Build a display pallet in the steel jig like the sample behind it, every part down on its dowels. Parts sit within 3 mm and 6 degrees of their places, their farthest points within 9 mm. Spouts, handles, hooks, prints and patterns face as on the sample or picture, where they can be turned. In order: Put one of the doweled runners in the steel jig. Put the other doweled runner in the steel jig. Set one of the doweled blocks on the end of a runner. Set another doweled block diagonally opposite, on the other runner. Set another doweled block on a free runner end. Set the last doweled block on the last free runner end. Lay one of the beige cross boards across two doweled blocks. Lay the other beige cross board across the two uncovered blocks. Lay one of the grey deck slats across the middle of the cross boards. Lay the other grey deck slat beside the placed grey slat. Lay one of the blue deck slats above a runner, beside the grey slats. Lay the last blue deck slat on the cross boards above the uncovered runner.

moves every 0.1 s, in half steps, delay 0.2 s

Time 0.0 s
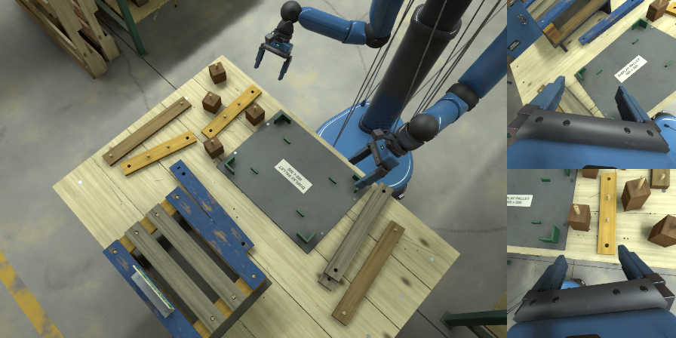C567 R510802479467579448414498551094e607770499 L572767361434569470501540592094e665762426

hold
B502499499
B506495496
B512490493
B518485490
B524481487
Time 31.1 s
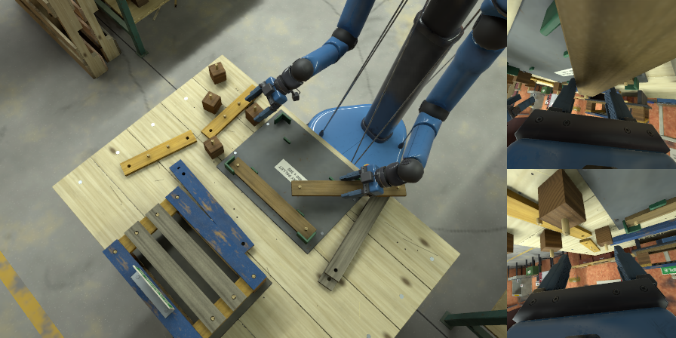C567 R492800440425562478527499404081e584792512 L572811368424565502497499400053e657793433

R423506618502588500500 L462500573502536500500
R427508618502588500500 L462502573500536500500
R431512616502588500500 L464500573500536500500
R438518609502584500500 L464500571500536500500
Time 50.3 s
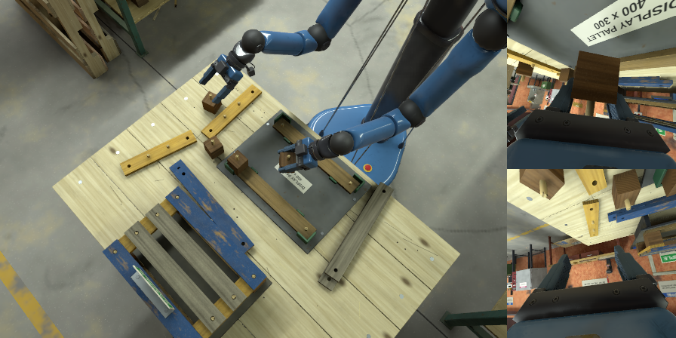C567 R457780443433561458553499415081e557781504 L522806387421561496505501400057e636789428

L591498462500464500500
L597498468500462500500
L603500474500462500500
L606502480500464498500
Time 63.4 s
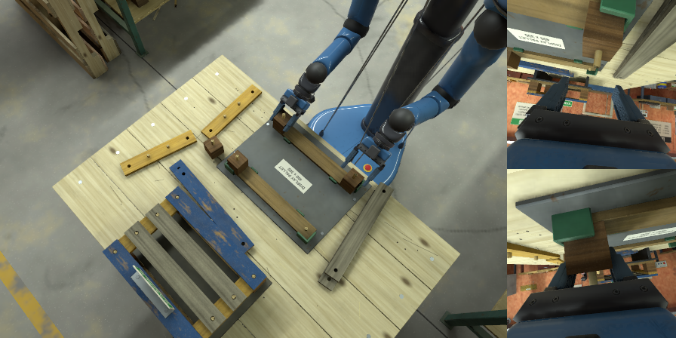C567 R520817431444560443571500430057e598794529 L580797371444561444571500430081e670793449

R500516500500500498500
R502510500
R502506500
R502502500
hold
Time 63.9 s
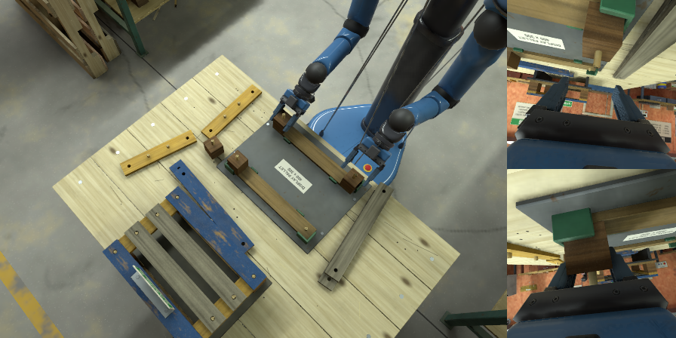C567 R520817431444561443571500430057e597794529 L580797371444561444571500430081e670794449

hold
hold
R500498500500500500500
hold
hold
hold
R500500500500500500515
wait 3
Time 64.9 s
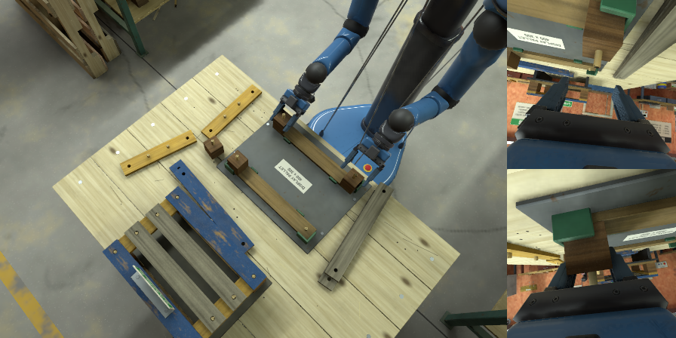C567 R520817431444561443571500430057e598794529 L579797371444561444571500430081e670794449

hold
hold
R500496500
R502490500
R502478500
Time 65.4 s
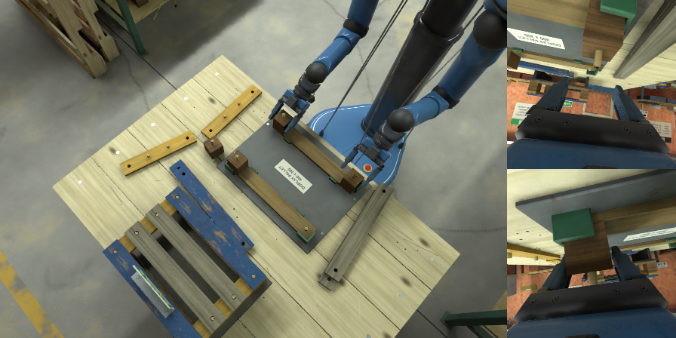C567 R520817431444561443571500430072e598794529 L579797371444561444571500430081e670794449

R500458500
R494440496
R484428486
R473436473
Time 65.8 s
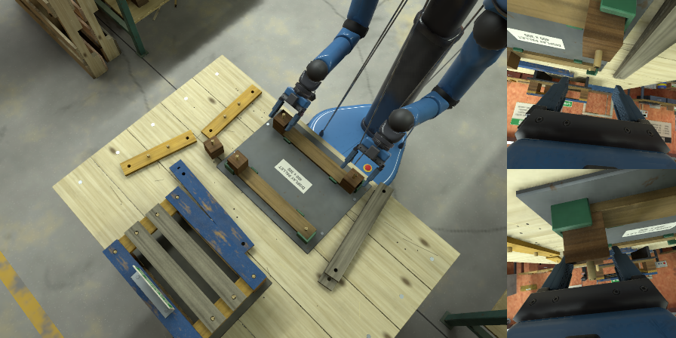C567 R520812431444560443571500430072e597794528 L579797371444561444571500430081e670794449

R459466457
R455498453
R467520467
R484528484
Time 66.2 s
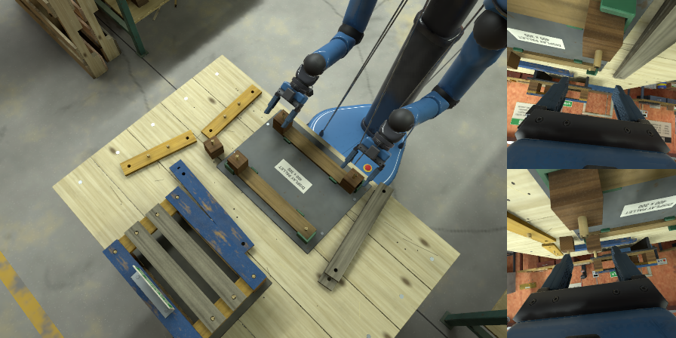C567 R514799425444561443571500430072e590793519 L580797371444561444571500430081e670794449

R496518496
R500508500
hold
hold
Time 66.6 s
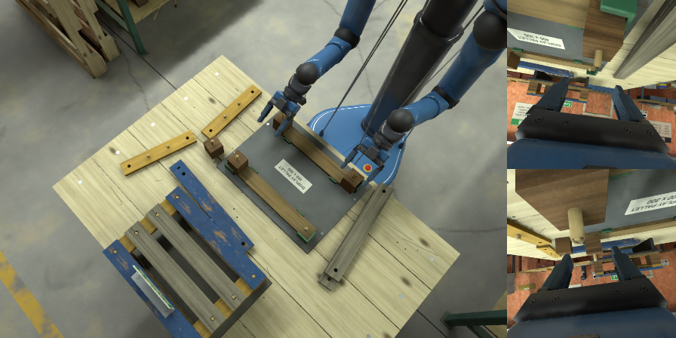C567 R509804420444561443571500430072e587792515 L579797371444561444571500430081e670794449

hold
hold
hold
B502497498
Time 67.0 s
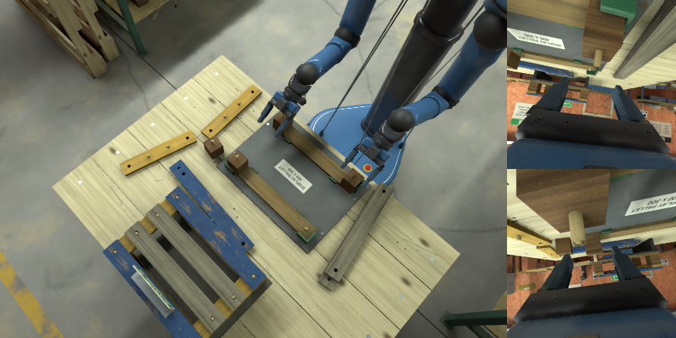C567 R509804420444561443571500430072e587792515 L579797371444561444571500430081e670794449

B507489492
B513480486
B518471480
B523463474
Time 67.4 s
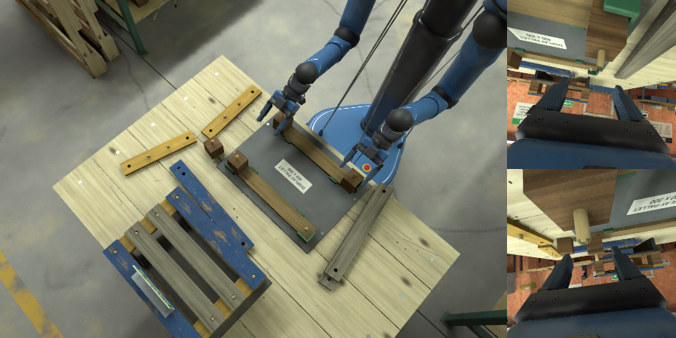C567 R507804422443560444570501429072e585792516 L577797372443561444571501429081e668794449

B527456469
B530451465
B532448463
B533445461
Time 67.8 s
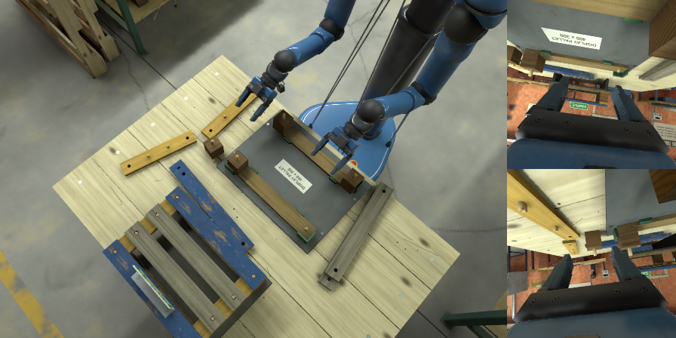C567 R484804440439561449565500424072e570792528 L550797385439561449565501424081e647794454

B534443460
B534443459
B533445461
B531449463
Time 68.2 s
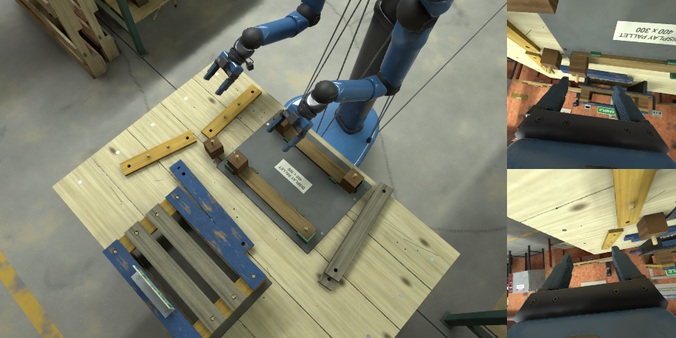C567 R453804470434561456555500417072e548792547 L511797408434561456555501417081e616794465

B528453466
R506496498500500500500 B525459470
B521466476
B516474481
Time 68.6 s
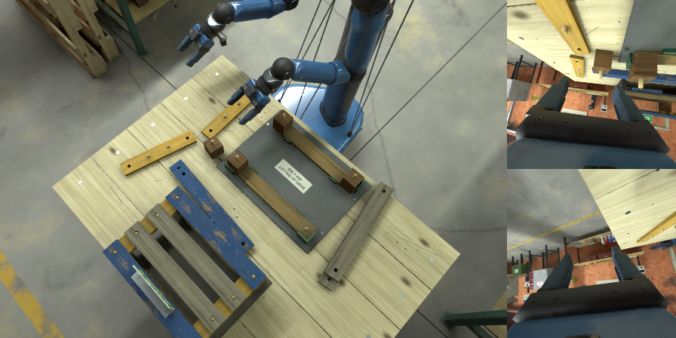C567 R425805503429561464546500411072e530792568 L477797435430561464546500411081e588794479

B511483487
B506492493
hold
hold
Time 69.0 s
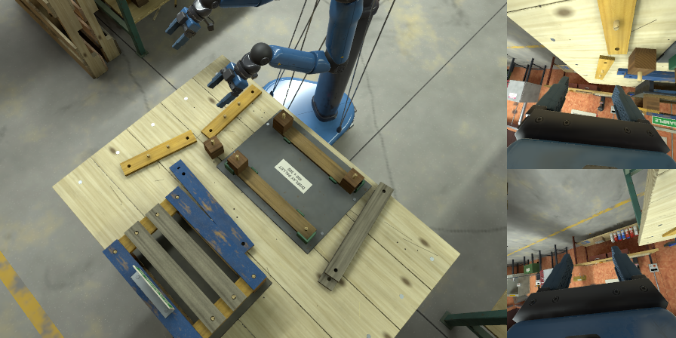C567 R413805522428561468540499408072e521792581 L460797451428561468540500408081e573794488

hold
hold
hold
hold
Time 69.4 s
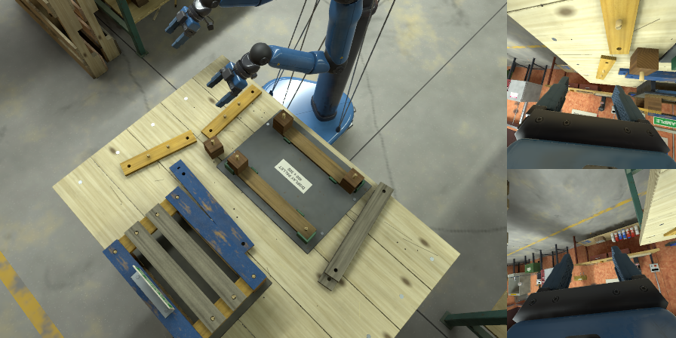C567 R414804522427561468540500408072e521792581 L460797450427561469540501408081e573794488

hold
hold
hold
L500500498
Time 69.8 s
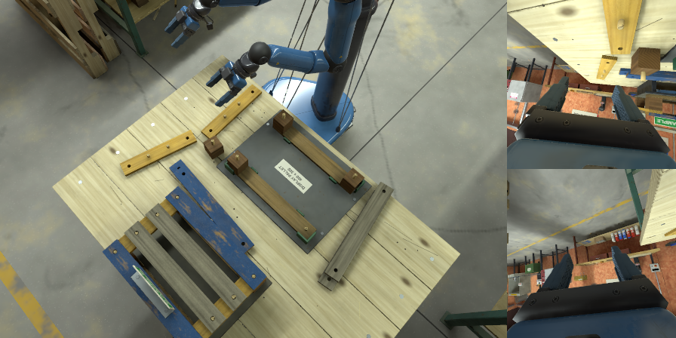C567 R413804523427561468540500408072e521792581 L459797451427561469540500408081e573794489

L500500492500498500500
L500502480500496500500
L501508454500494502500
L504512426498490502500
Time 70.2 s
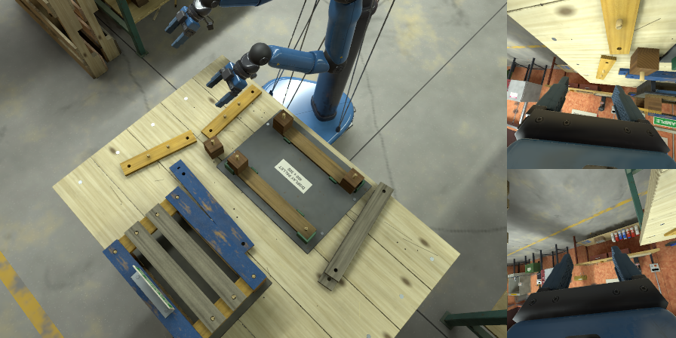C567 R413804522427561468540500408072e521792581 L460797450427561468540500408081e572794488

L504514408498486502500
L504518398498484502500
L504524398498484502500
L504528406498484502500
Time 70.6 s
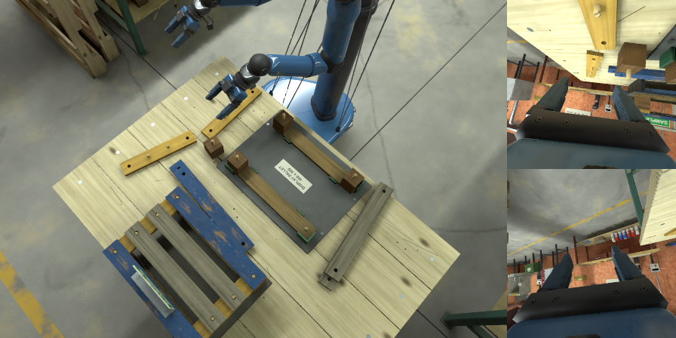C567 R413804523427561468540500408072e521792581 L460800432429560462548500412081e567794488

L504532430498488500500
L505534456500492500500
L502524478
L500514494
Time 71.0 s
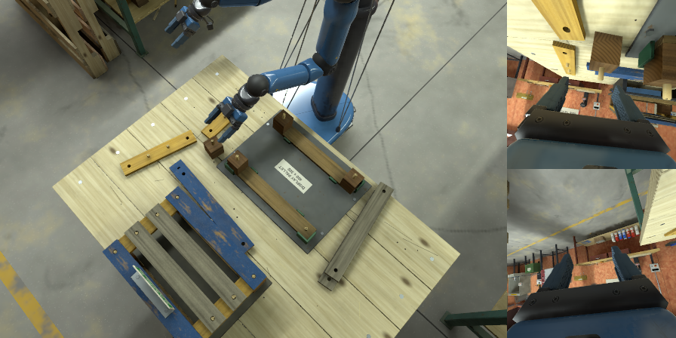C567 R413804522427561468540500408072e521792581 L461806416433559455556500417081e563794486

hold
hold
hold
L496502496
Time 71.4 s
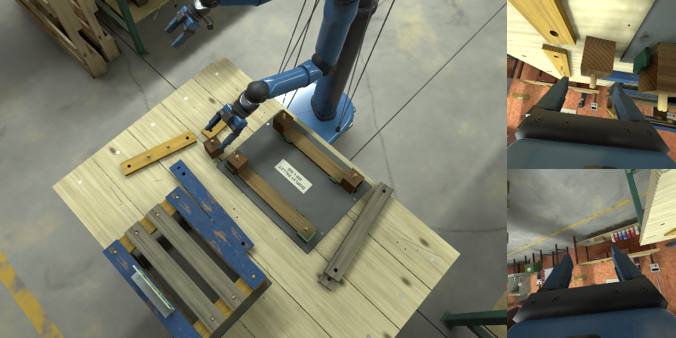C567 R413804523427561468540500408072e521792581 L461809413433559454557500418081e563794485

L488506490
L480514486
L474524481
L474532483
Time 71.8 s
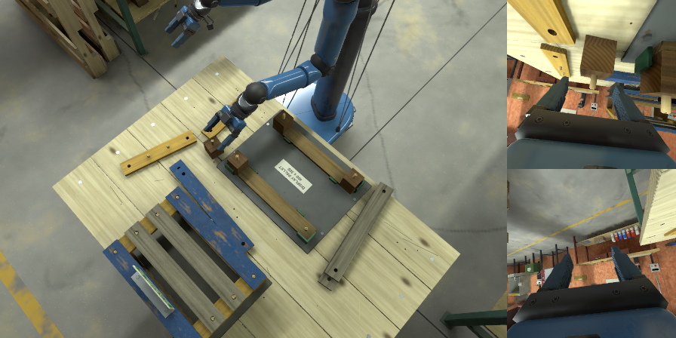C567 R413804523427561468540500408072e521792581 L459811411433559454557500418081e562794485

L480536486
L490536492
L496532498
L498520500
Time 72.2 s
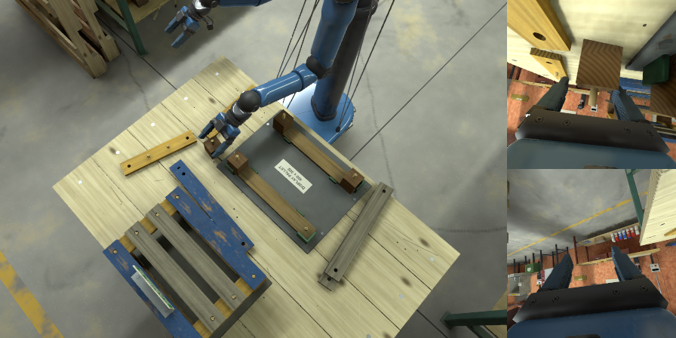C567 R413804522427561468540500408072e521792581 L454818408433559454557500418081e558794482

L500510500
hold
hold
hold
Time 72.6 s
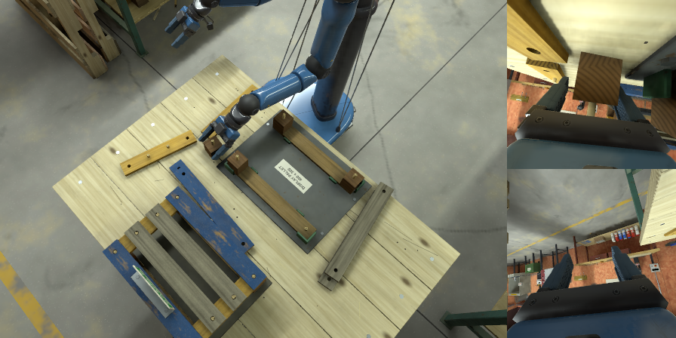C567 R413804523427561468540500408072e521792581 L454822408433559454557500418081e557794481

L500500500500500500460
L500500500500500500460
L500498500500500500460
hold
L500498500500500500460
L500500500500500500490
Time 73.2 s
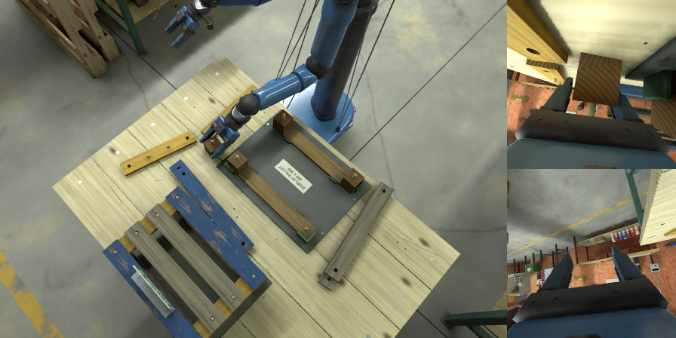C567 R413804523427561468540500408072e521792581 L454822408433559454557500418058e557794481

L500494500500500500490
L502486500500500500490
L502466500
L504440500500498500500
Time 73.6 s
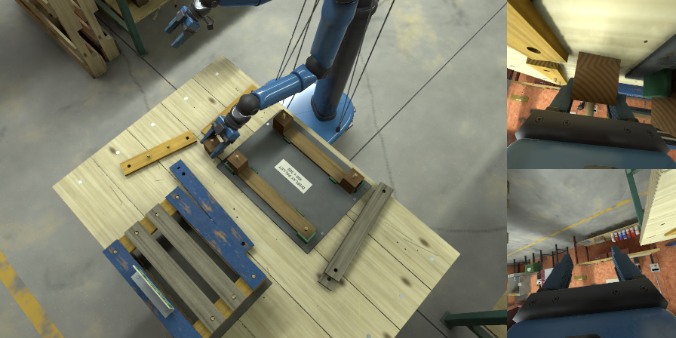C567 R413804522427561468540500408072e521792581 L454821408433559454557500418057e557794481

L514418500500494500500
L530406499500490500500
L552410497500484500500
L576424494500476500500
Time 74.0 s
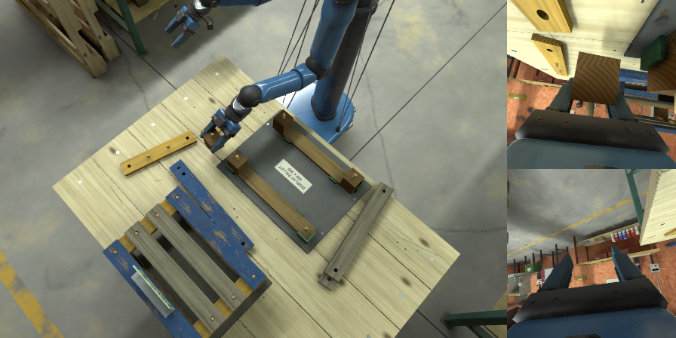C567 R413804522427561468540500408072e521792581 L456807408435559452559500420057e557794481

L594442488500468500500
L604464482498464500500
L607482478498462500500
L605494474500462500500
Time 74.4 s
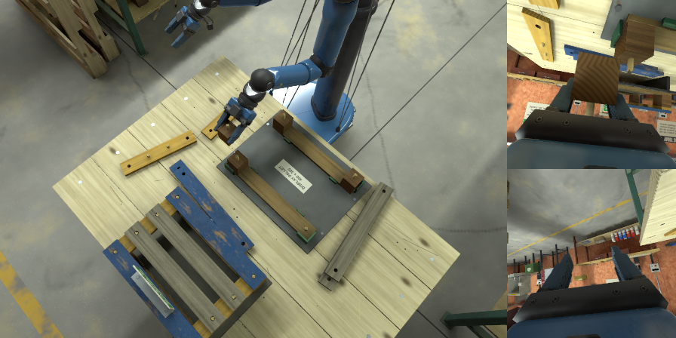C567 R413804523427561468540500408072e521792581 L476791405447559438576500435057e563794485

L601498468500460500500
L597500464500460500500
L593502460500460498500
L589502454500460498500
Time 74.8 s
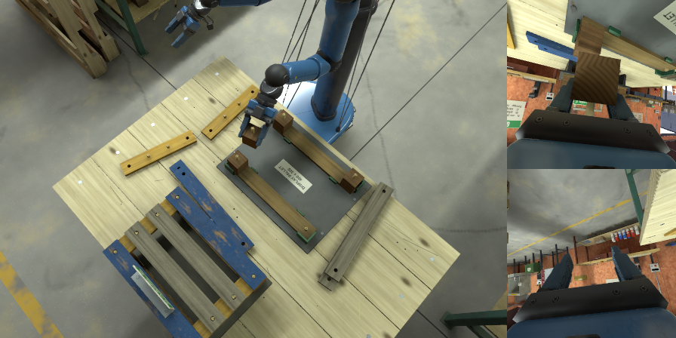C567 R413804523427561468540500408072e521792581 L498790399467558426591501459057e569794491

L585502450500462500500
L579500446500462500500
L573500442500460500500
L569502438500460498500
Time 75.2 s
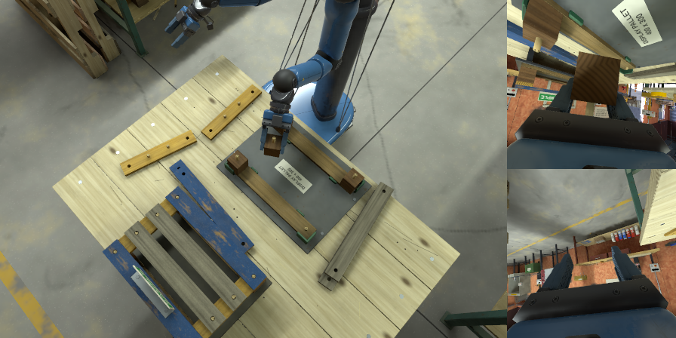C567 R413804523427561468540500408072e521792581 L514790390486559420599500483057e568794491

L564504433500462498500
L560504429500462500500
L556506423500462500500
L552508419500460500500
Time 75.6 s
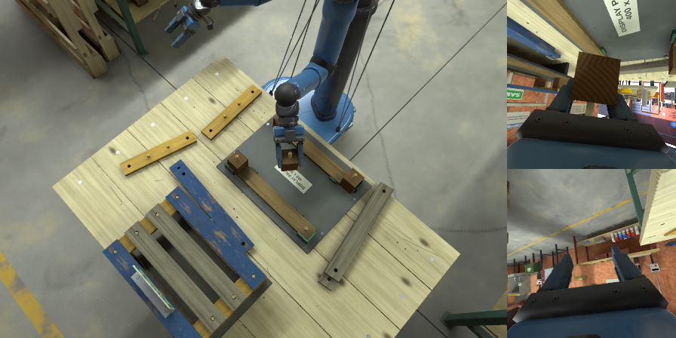C567 R413804523427561468540500408072e521792581 L528791376510559420599500512057e562794484

L546510415500460500500
L538514411500462500500
L534520407500462498500
L530526403500462498500
